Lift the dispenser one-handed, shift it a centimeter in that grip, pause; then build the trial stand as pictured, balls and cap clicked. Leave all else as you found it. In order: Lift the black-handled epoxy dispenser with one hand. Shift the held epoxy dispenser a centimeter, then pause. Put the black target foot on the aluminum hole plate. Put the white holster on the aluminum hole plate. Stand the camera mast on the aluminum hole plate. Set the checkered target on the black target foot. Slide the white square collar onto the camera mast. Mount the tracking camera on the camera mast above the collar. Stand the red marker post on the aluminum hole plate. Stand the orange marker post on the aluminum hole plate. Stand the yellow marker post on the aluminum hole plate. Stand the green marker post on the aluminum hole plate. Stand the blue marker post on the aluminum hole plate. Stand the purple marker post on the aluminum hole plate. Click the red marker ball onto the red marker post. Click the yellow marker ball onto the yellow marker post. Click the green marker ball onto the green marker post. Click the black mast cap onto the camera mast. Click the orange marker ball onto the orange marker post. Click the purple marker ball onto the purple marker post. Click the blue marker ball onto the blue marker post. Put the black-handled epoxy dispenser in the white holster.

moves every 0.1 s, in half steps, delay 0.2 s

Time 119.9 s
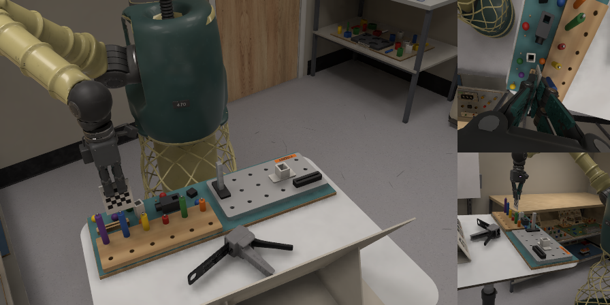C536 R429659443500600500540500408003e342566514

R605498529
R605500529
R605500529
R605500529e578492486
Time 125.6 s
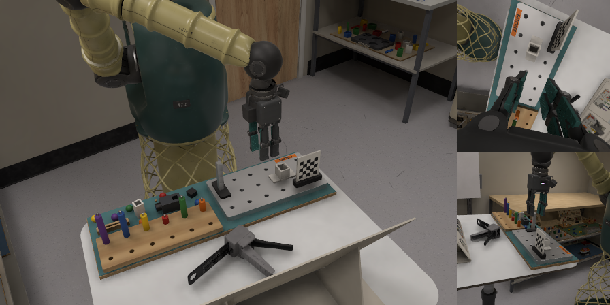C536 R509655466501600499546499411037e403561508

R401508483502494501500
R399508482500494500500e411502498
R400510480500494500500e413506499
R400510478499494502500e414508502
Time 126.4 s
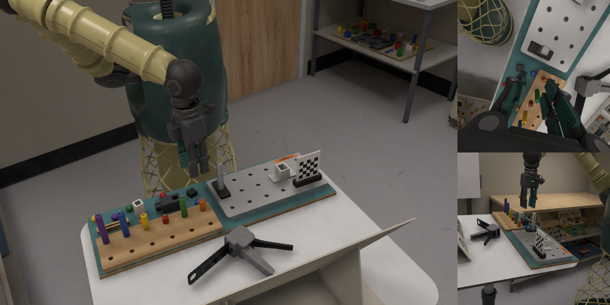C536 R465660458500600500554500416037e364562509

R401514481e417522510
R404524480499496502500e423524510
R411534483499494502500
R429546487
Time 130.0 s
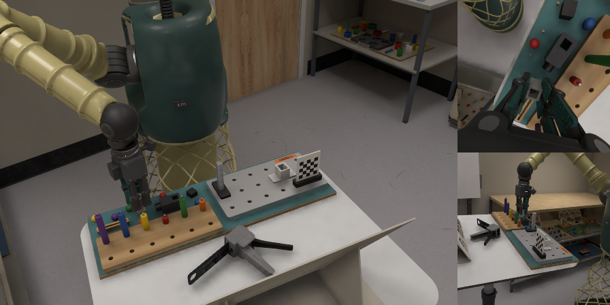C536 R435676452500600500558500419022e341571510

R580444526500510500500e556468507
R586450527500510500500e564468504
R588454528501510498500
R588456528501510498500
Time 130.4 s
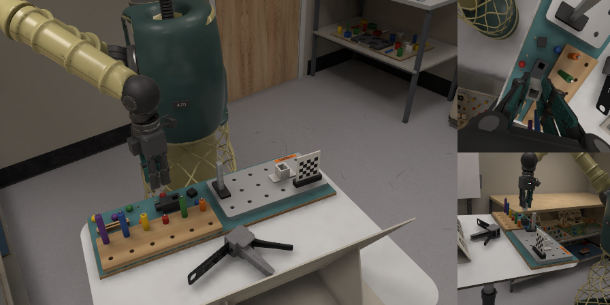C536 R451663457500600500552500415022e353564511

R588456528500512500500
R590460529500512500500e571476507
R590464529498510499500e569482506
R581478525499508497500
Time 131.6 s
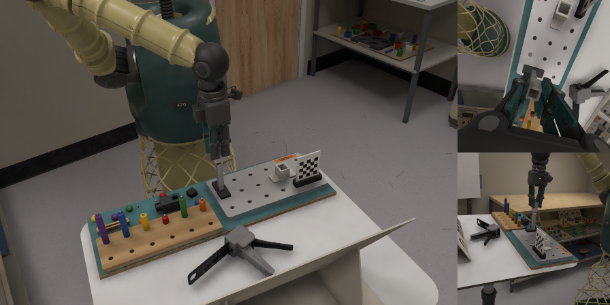C536 R485654467500600500540500408022e382556513

R500510504
R501512503499500502500
R502512501
R500516500
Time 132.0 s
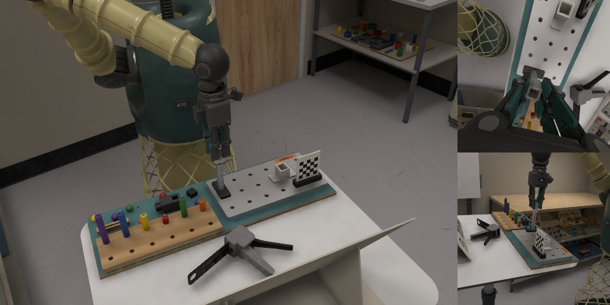C536 R485656468500600499540500408022e383556513

R500522500
R500538500
R500552500
R500560500e507518479
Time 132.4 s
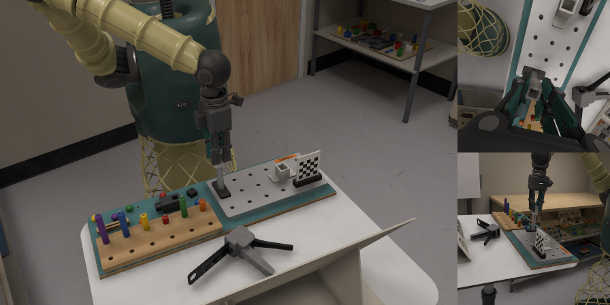C536 R485661468499600499540500408022e384557511

R500558500e508520477
R499552502
R501540503
R501530503
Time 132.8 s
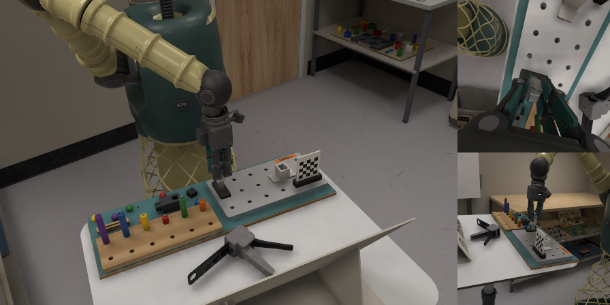C536 R485673467499600499540500408022e387561507

R500520500
R500510500
hold
hold
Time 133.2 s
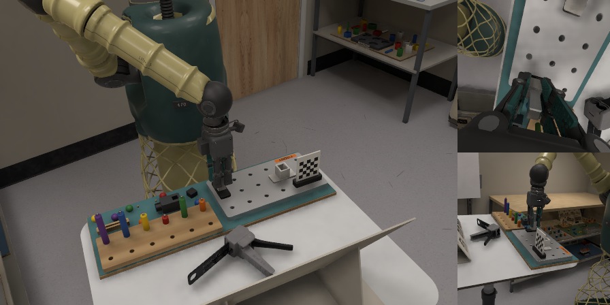C536 R485678467499600499540500408022e388563506

R502500501500500500510
R502500501500500500509
hold
hold
hold
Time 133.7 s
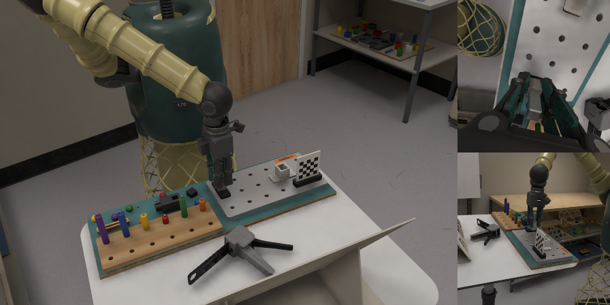C536 R485678468499600499540500408031e388563506

hold
R500480500
R500460500
R499442502
R499432502e479484517
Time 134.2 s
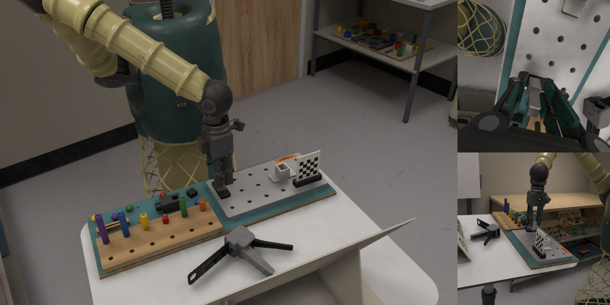C536 R485674467499600499540499408031e387561507

R496414498
R489404495500502500515
R460430487
R431472478500502500500
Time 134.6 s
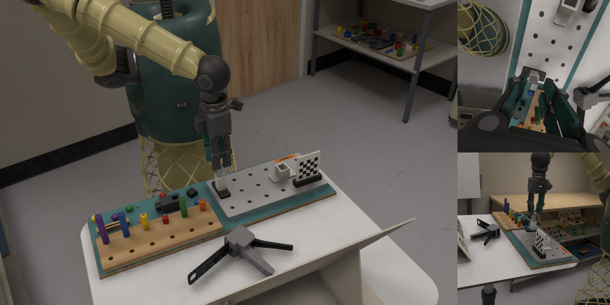C536 R484656467500600499539499408033e382556513

R417522470e431516494
R417554470503502499500
R422568473
R425570476500504500500
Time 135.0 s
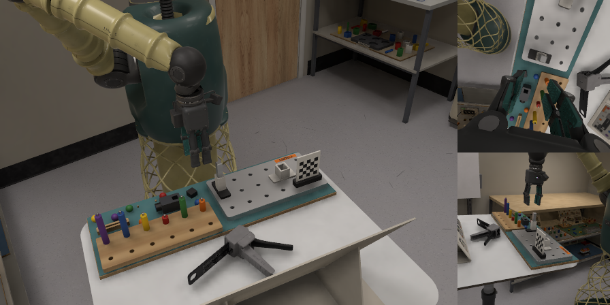C536 R468658462500600500538499408046e368558513

R435568480
R448564484
R469552491e486520483
R486536496e496516485
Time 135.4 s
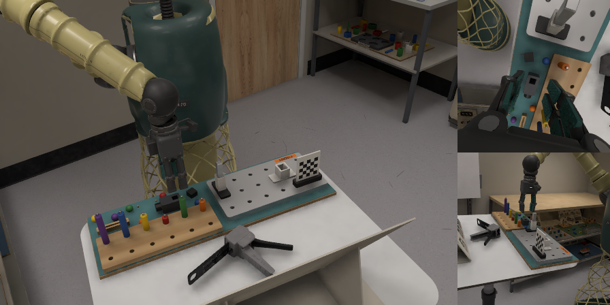C536 R454673457501600500537500407046e359563510

R496518500
hold
hold
R500516500501500503500
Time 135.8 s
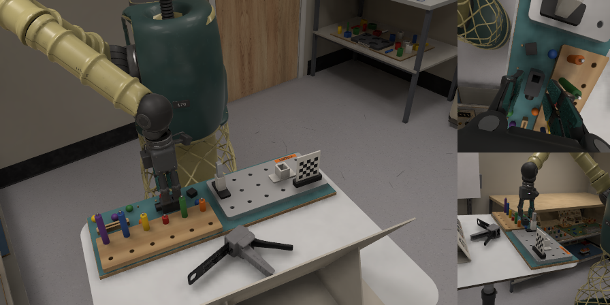C536 R452678457501600500537500407046e358565508

R501532498
R501534498
R500522500500498500500
R499510502
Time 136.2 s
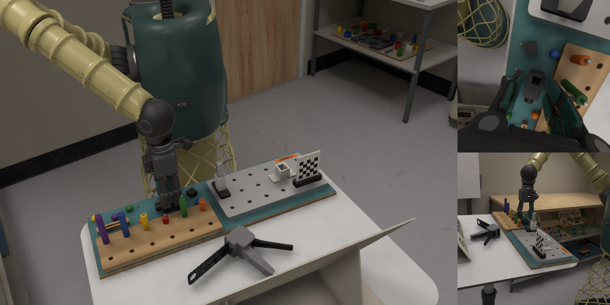C536 R452683456499600500537501407046e361567506

hold
hold
R502500501500500500472
hold
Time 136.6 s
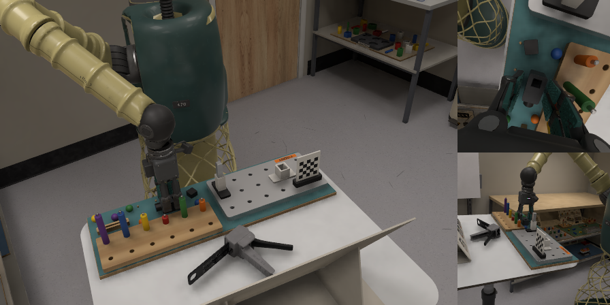C536 R452685456499600500537500407046e361567506

hold
hold
hold
hold
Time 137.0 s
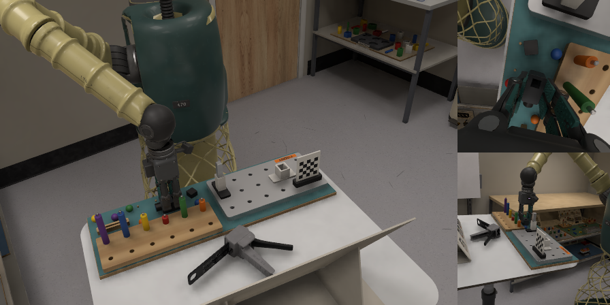C536 R452685457499600500537500407031e361567505

R500476500500502500500
R502454501500506500500
R507440503500518500500e499476523
R514442504500528500500e508472526
R516452503500534500500e517470525
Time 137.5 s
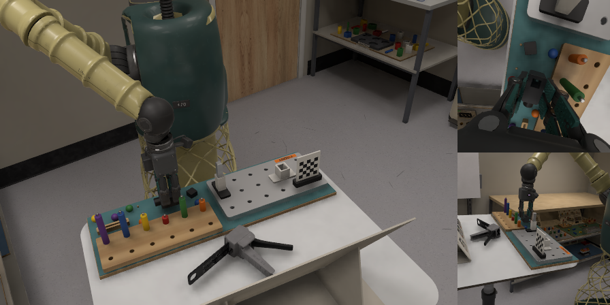C536 R452677457500600500531500405031e360564509

R515462505500536500500e522472525
R515470506500538500500e525474524
R515474506499538502500e527474523
R517478505499536502500
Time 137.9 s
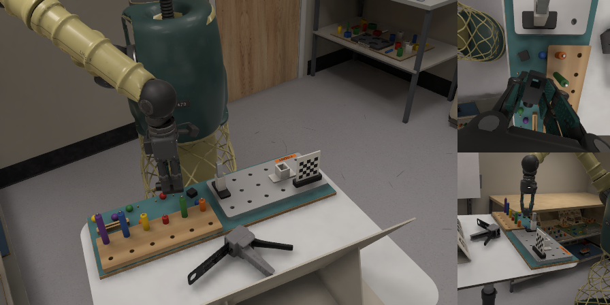C536 R456668458500600500505500400031e364558514

R517480505500536500500
R515482505500536500500
R515484505500536500500
R515484505500538500500
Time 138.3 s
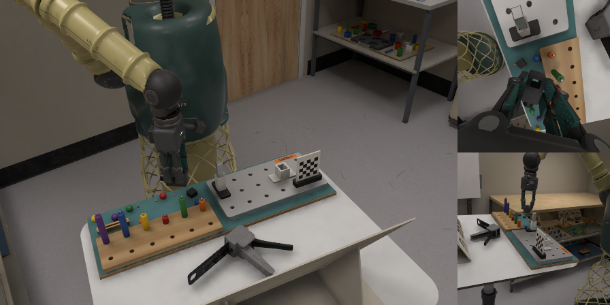C536 R459664459499600500478500402031e371553519

R515486505500538500500
R515488506498536499500
R515488506498536499500
R515488506500536500500e529484519
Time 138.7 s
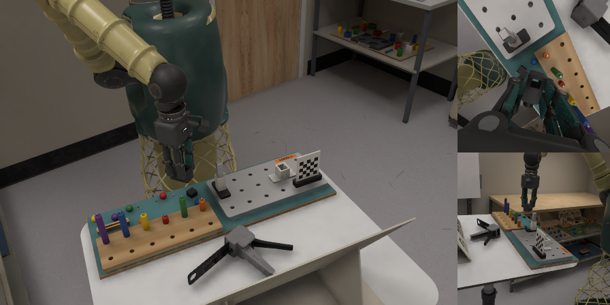C536 R462661460500600500452500412031e378548524

R515488505500536500500e530486517
R516490503500536500500e531486520
R515490505500536500500e534486522
R515490506500538500500e534486522
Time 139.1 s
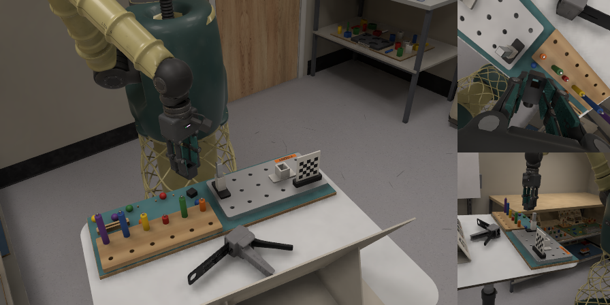C536 R466659461500600500430500429031e384545528

R516492507500538500500e534486522
R515492505500536500500e536488522
R515492505500536500500e535488524
R515492506500536500500e535488524
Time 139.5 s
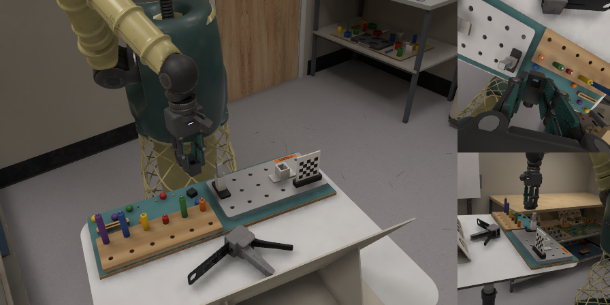C536 R469657462500600500413500451031e392542533

R515492506499536502500e535488524
R515492505500536500500
R515492505500538500500
R515492505498538499500
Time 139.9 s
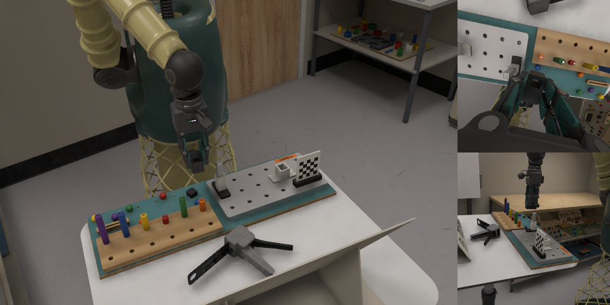C536 R472655463500600500403500477031e399539538

R515492505498536499500
R515492506500536500500
R515492505500536500500
R515494505500536500500
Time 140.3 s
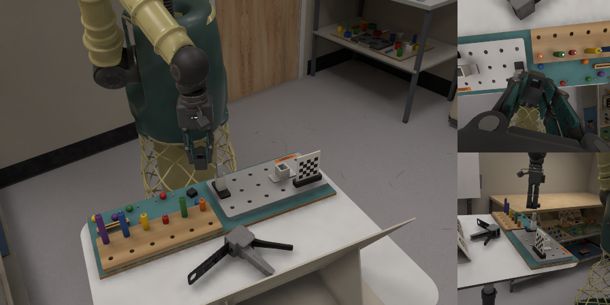C536 R475654464500600500400500505031e407538543

R515492506500538500500
R515494506500538500500
R515494505500536500500
R515494505500536500500
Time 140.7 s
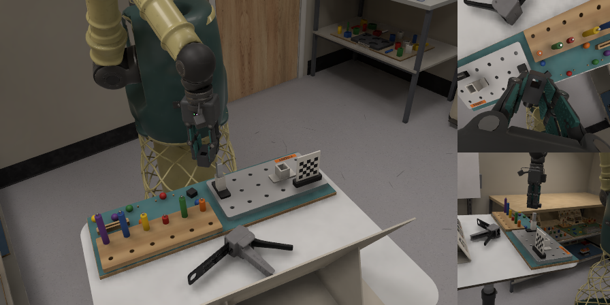C536 R479652465500600500405500532031e416537549

R515494505500536500500e531500520
R515494506500536500500e516500509
R515496506500536500500e504500502
R514498504500536500500e499502497
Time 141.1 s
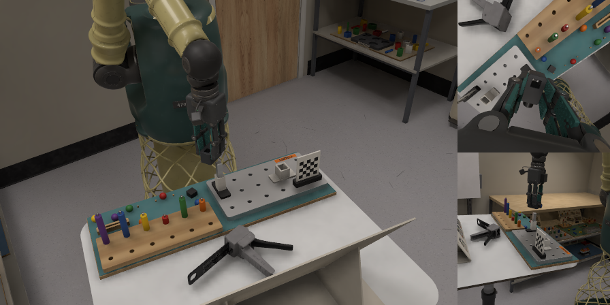C536 R482651466500600500418500557031e422537553

R515498505500538500500e498502495
R516498507500536500500e498502495
R515500506498536499500e498500495
R514502504498536499500e499502493
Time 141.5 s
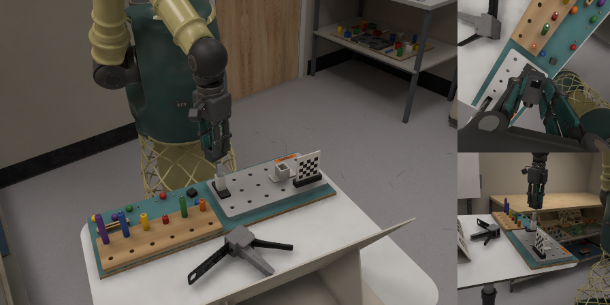C536 R485651467500600500436500577031e422537552

R514506504500536500500e500504491
R511516505500526500500e501506487
R507522503500516500500e499506487
R504516502
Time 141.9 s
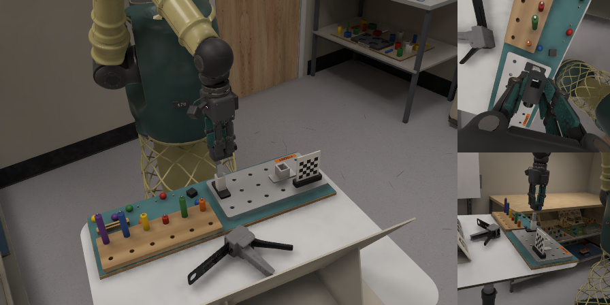C536 R488653468500600500457500590031e422538550

hold
hold
hold
R501502503501500498500
R503506503503500499500
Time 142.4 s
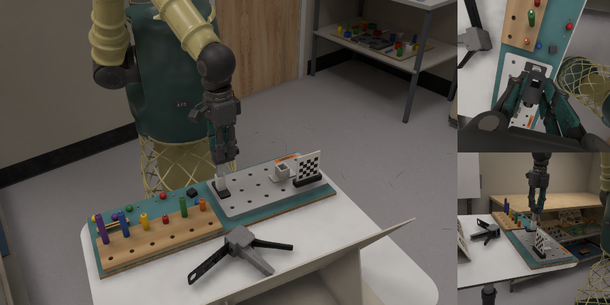C536 R488655468500600500460500592031e422539549

R501508503
R501512503
R499524502
R499534502
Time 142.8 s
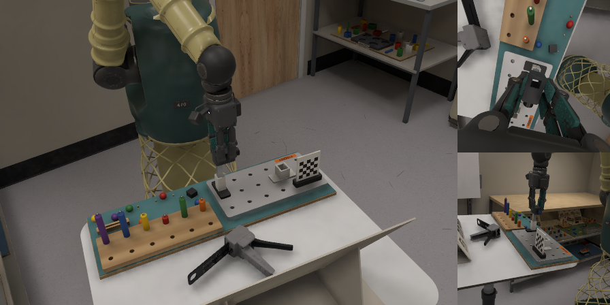C536 R489657469500600501460499592031e423539548

R500538500
R500534500
R500526500
R500518500
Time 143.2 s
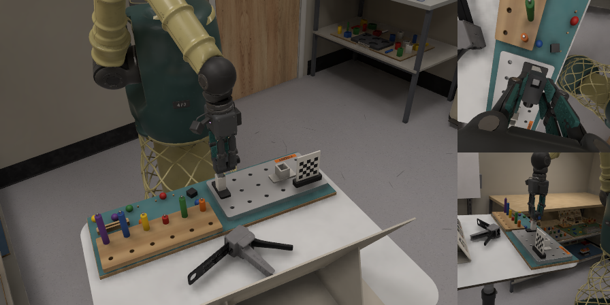C536 R489664469500600501460499592031e425541545

R502510501
hold
hold
R499498502
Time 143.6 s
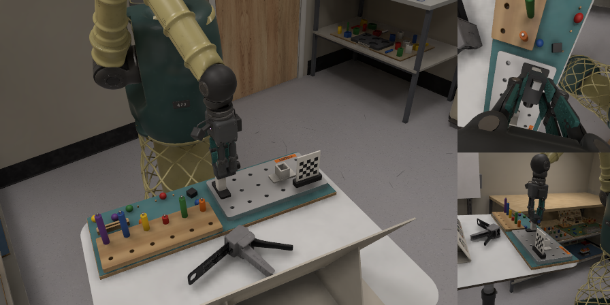C536 R489667469500600501460499592031e426542544

hold
hold
R500498500500500500510
R500498500500500500508
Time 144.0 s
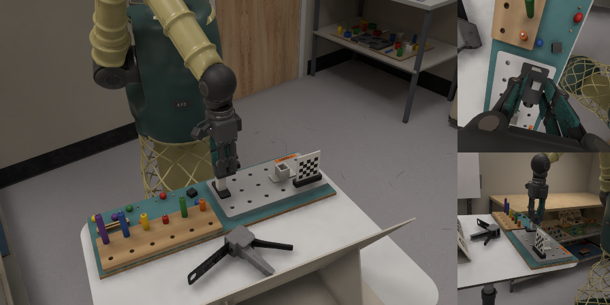C536 R489667469500600501460499592031e426542545

hold
hold
hold
hold
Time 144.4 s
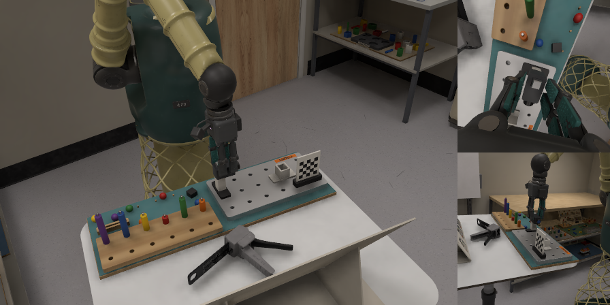C536 R489667469500600501460499592039e426542545

R500480500
R499456497e478488510
R485432489500498500500
R469424476500494500491
R448438455500488500500
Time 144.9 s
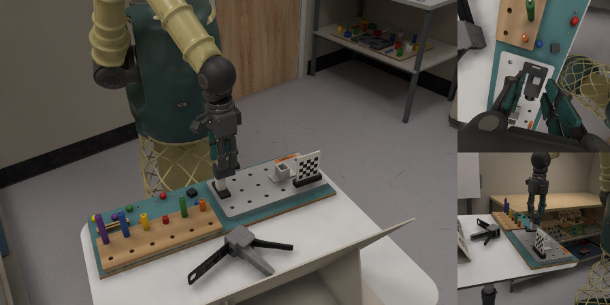C536 R487659468500600501459499591039e422539547

R427464442500486500500
R416492433500484500500e433506458
R414510432500484500500e435512450
R417526435500484500500e442518448
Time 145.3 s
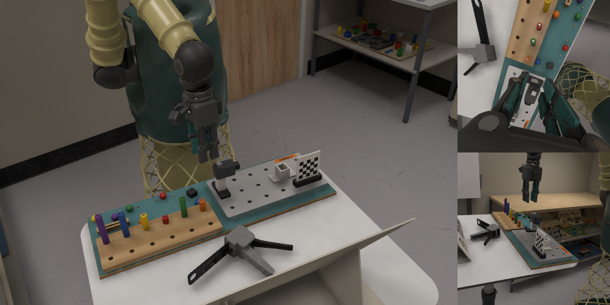C536 R473650457501600501451500587030e409538542

R422536440500484500500e450522450
R429556447499486502500e462528448
R443574455499488502500
R466584472
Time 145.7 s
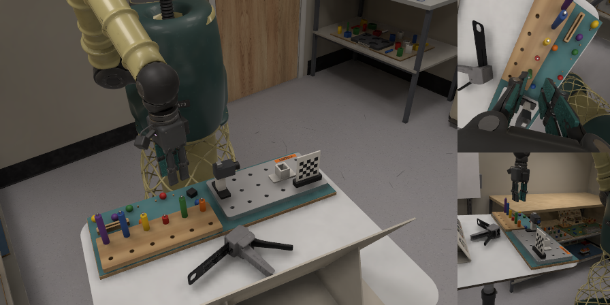C536 R456658444501600501441499581030e397543531

R483580488497496501500
R496560498497498501500
R499540502
R499520502
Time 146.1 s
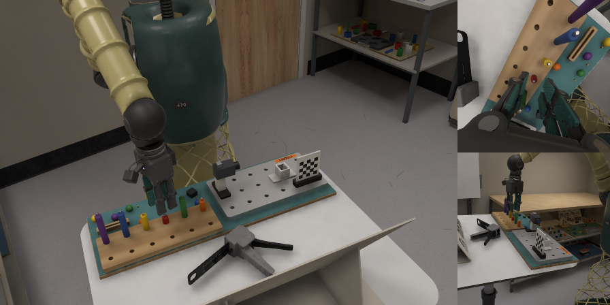C536 R451674440500600501438500578030e398549523

hold
R502498501
hold
R500504500
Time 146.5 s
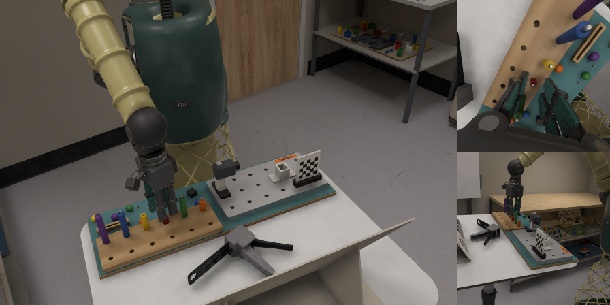C536 R451677440500600500438500578030e398549522

R500522500e496508485
R502538501e499514478
R503540499e506514481
R502530501e507512488
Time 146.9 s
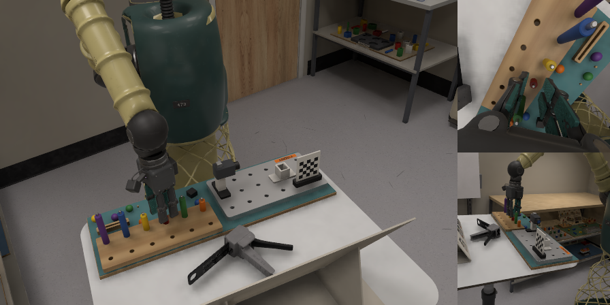C536 R451681440500600500438500578030e398551519

R501514503e502506495
Re500502500
hold
R500500500501500498470
